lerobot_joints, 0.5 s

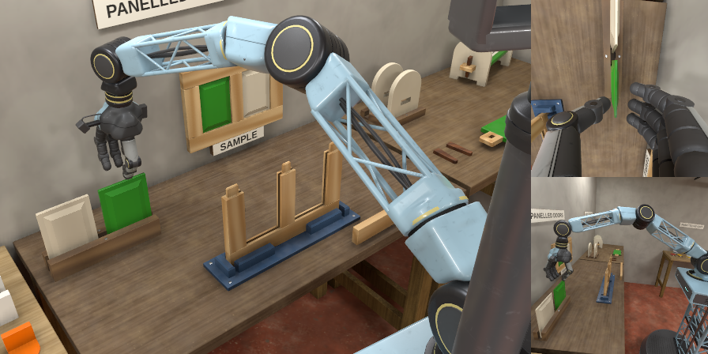R joints 0 60 40 57 -35 67 27, 928 275 1078, 10 8 -99, 99 11 11, 29, tips 0 -27 175, 30 25 178, 0 25 178, -30 25 178. Torso joints 583. Base. Camera -252 526 1814, 73 -40 -56, -49 -87 -1
{"j1.pos": 0.5, "j2.pos": 59.7, "j3.pos": 39.9, "j4.pos": 56.6, "j5.pos": -34.6, "j6.pos": 66.7, "j7.pos": 26.6, "grip.pos": 19, "thumb_x.pos": 0.0, "thumb_y.pos": -27.4, "thumb_z.pos": 175.5, "index_x.pos": 30.3, "index_y.pos": 25.3, "index_z.pos": 177.9, "middle_x.pos": 0.0, "middle_y.pos": 24.8, "middle_z.pos": 177.8, "ring_x.pos": -30.3, "ring_y.pos": 24.9, "ring_z.pos": 177.8, "t1.pos": 583.0, "forward.pos": 0.0, "left.pos": 0.0, "turn_left.pos": 0.0}

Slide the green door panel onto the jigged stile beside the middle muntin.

{"j1.pos": -3.1, "j2.pos": 61.1, "j3.pos": 38.0, "j4.pos": 53.4, "j5.pos": -36.1, "j6.pos": 70.0, "j7.pos": 26.4, "grip.pos": 19, "thumb_x.pos": 0.0, "thumb_y.pos": -27.9, "thumb_z.pos": 175.6, "index_x.pos": 30.3, "index_y.pos": 25.6, "index_z.pos": 178.0, "middle_x.pos": 0.0, "middle_y.pos": 25.2, "middle_z.pos": 177.8, "ring_x.pos": -30.3, "ring_y.pos": 25.2, "ring_z.pos": 177.9, "t1.pos": 583.0, "forward.pos": -0.1, "left.pos": 0.0, "turn_left.pos": 0.0}
